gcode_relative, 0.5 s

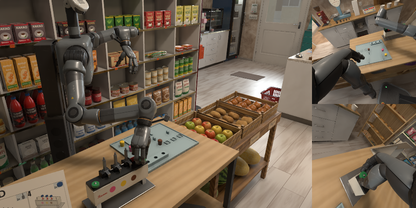R 355 -654 995, 0 -1 -100, -47 -88 1, 19, tips 17 30 123, 25 65 124, 6 66 124, -13 41 58. L 321 -35 1219, -37 -11 -92, -69 69 19, 96, tips 17 13 122, 29 -106 123, 6 -107 125, -18 -107 121. Base. Camera 261 -1512 1616, 16 90 -40, 99 -17 0

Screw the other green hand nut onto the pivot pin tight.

T1 G91 G1 X-0.1 Y-0.2 Z-0.6 A0.3 B0.0 C39.5 S24.5
T1 M100 (thumb) -1.4 -13.9 3.6
T1 M100 (index) 0.6 6.7 1.6
T1 M100 (middle) 0.0 7.2 2.3
T1 M100 (ring) -0.1 -0.6 4.5
